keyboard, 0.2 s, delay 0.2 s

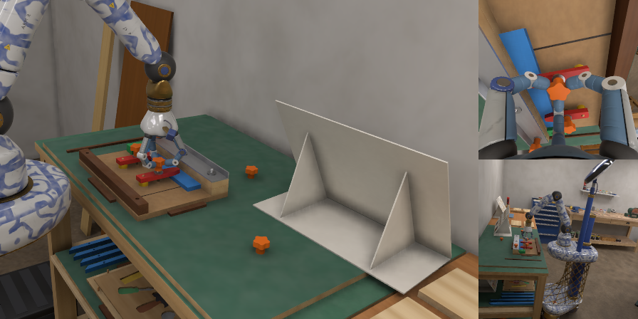R -166 518 1137, 0 100 0, -100 0 7, 28, tips 0 -23 132, 19 10 132, -18 12 131. Base. Camera 593, 3 39 92, 100 -8 0

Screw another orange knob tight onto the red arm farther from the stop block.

> e25 x16
